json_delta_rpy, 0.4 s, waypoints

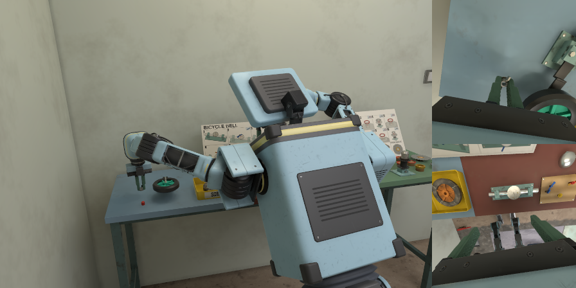R 428 -63 249, 0 0 -100, 0 -100 0, 110. L 596 531 56, 1 0 -100, 4 -100 0, 13. Base. Camera -796 604 669, 91 -30 -29, -32 -95 -4

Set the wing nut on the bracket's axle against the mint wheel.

{"right": {"position": {"x": -0.1, "y": -0.1, "z": 0.1}}, "left": {"position": {"x": -9.7, "y": -23.6, "z": 79.1}, "rotation": {"roll": -0.1, "pitch": 0.0, "yaw": 0.4}, "grip": 0.09}, "base": {"forward": 0.0, "left": 0.3, "turn_left": 0.0}}
